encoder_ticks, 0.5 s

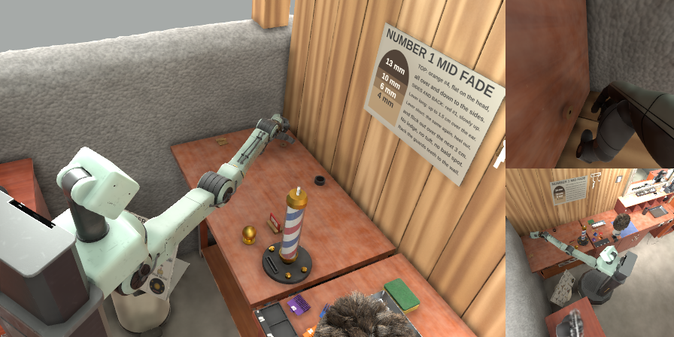R joints 0 77 27 9 -43 -76, 1038 -3 814, 65 -48 -59, 59 81 0, 25, tips 22 25 129, 22 87 131, 8 52 90, -13 49 80. Torso joints 253. Base. Camera -323 -575 1836, 68 37 -64, 51 -86 5
2047,2930,2354,2148,1560,1183,25,22,25,129,22,87,131,8,52,90,-13,49,80,253,0,0,2048

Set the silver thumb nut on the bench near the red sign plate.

2047,2937,2346,2148,1559,1183,26,22,24,129,22,87,130,7,52,89,-13,49,80,235,0,0,2048
